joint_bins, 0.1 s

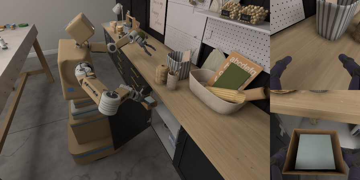R joints 107 79 -123 136 -24 -44 -160, 450 -342 676, 74 11 -66, 14 -99 0, 92, tips 0 -55 147, 0 54 147. L joints 80 -4 19 48 -70 -66 112, 688 104 843, 58 -58 -58, -71 -71 0, 107, tips 0 62 146, 0 -62 147. Torso joints 243. Camera 76 -1112 1428, 26 75 -60, 94 -35 -3

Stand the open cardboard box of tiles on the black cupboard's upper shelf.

118 117 127 114 140 123 131 157 128 128 128 128 128 128 128 128 128 128 128 128 128 217 128 128 128 128 128 128 128
